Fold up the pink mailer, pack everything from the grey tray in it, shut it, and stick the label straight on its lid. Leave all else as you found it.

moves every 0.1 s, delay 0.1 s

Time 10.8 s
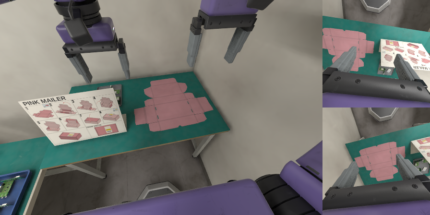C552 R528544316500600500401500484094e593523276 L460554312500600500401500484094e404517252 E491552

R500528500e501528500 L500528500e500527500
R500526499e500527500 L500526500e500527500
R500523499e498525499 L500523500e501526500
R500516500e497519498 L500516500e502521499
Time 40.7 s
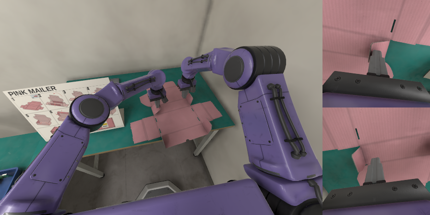C552 R533639375500600500406500467000e547541305 L490644361500600500405500467000e444569293 E491552

hold
hold
hold
hold
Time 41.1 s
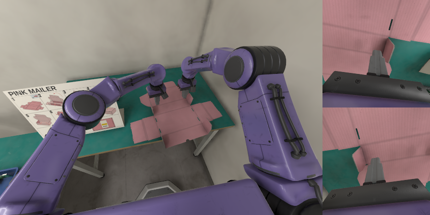C552 R533639375500600500406500467000e548541304 L490639361500600500405500467000e444567293 E491552

hold
L500500499
hold
L500499499
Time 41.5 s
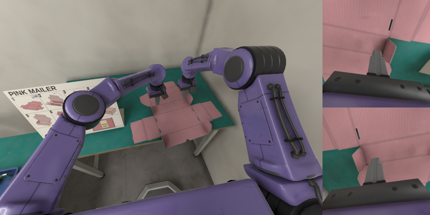C552 R533639375500600500406500467000e548541305 L490639361500600500405500467000e444567293 E491552

hold
hold
hold
R499495503500487500540 L500496499500513500540
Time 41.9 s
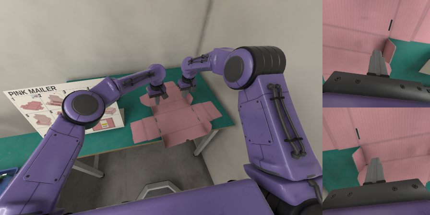C552 R533639375500600500406500467000e548541305 L490639361500600500405500467000e444566293 E491552

R499491506500474500540 L501492498500526500540
R501490508500463500540 L507492494500536500540
R505492507500461500540 L516496489500539500540
R510496506500460500540 L525502483500539500500e505503501
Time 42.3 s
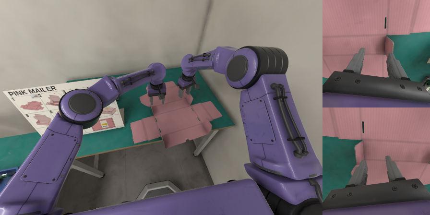C552 R533636377500600500419500441061e550542305 L491637360500600500400500495070e443565293 E491552

R513497505500460500500 L532506479500539500500e508506501
R514499503500460500500 L535509476500539501500
R514499503500461500500 L536509476500539501500
R515500503500461500500 L535509475500539500500
